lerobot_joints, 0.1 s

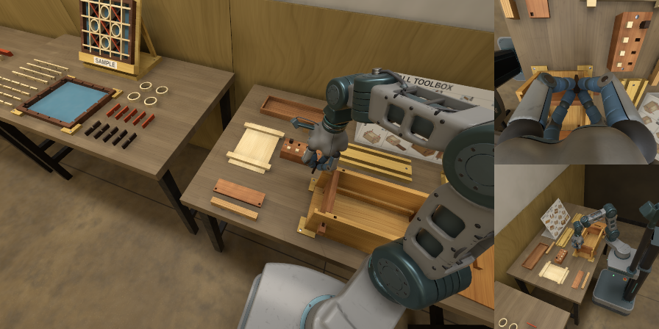R joints 27 -67 7 110 2 62 84, 473 139 990, 2 0 -100, 70 -71 2, 14, tips 0 -16 157, 17 0 156, 0 16 157, -16 0 157. Torso joints 581. Base. Head 22 54. Camera 8 191 1544, 54 22 -81, 37 -93 0
{"j1.pos": 27.3, "j2.pos": -67.4, "j3.pos": 6.7, "j4.pos": 110.3, "j5.pos": 2.0, "j6.pos": 62.2, "j7.pos": 83.7, "grip.pos": 8, "thumb_x.pos": 0.0, "thumb_y.pos": -16.1, "thumb_z.pos": 156.6, "index_x.pos": 16.6, "index_y.pos": 0.0, "index_z.pos": 156.3, "middle_x.pos": 0.0, "middle_y.pos": 16.4, "middle_z.pos": 157.0, "ring_x.pos": -16.2, "ring_y.pos": 0.0, "ring_z.pos": 156.6, "t1.pos": 581.3, "forward.pos": 0.0, "left.pos": 0.0, "turn_left.pos": 0.0, "pan.pos": 22.0, "tilt.pos": 54.0}

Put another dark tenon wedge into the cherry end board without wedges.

{"j1.pos": 29.5, "j2.pos": -72.7, "j3.pos": -2.8, "j4.pos": 118.4, "j5.pos": 1.6, "j6.pos": 64.2, "j7.pos": 87.1, "grip.pos": 0, "thumb_x.pos": 0.0, "thumb_y.pos": -8.4, "thumb_z.pos": 152.8, "index_x.pos": 3.7, "index_y.pos": 0.0, "index_z.pos": 149.7, "middle_x.pos": 0.0, "middle_y.pos": 2.7, "middle_z.pos": 150.0, "ring_x.pos": -3.6, "ring_y.pos": 0.0, "ring_z.pos": 149.9, "t1.pos": 581.3, "forward.pos": 0.0, "left.pos": 0.0, "turn_left.pos": 0.0, "pan.pos": 21.9, "tilt.pos": 54.0}
